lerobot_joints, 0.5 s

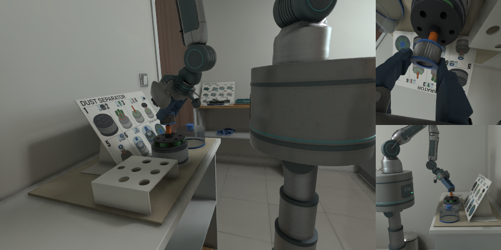R joints -50 49 139 40 -51 8, 409 260 1057, 70 6 -72, -9 100 0, 56. Torso joints 451. Base. Camera -93 702 1177, 63 -74 -23, -77 -64 -6
{"j1.pos": -50.1, "j2.pos": 49.2, "j3.pos": 139.1, "j4.pos": 39.9, "j5.pos": -50.6, "j6.pos": 7.5, "grip.pos": 62, "t1.pos": 450.7, "forward.pos": 0.0, "left.pos": 0.0, "turn_left.pos": 0.0}

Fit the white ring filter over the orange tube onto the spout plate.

{"j1.pos": -50.4, "j2.pos": 55.9, "j3.pos": 136.4, "j4.pos": 38.3, "j5.pos": -53.7, "j6.pos": 10.6, "grip.pos": 58, "t1.pos": 450.7, "forward.pos": 0.0, "left.pos": 0.0, "turn_left.pos": 0.0}
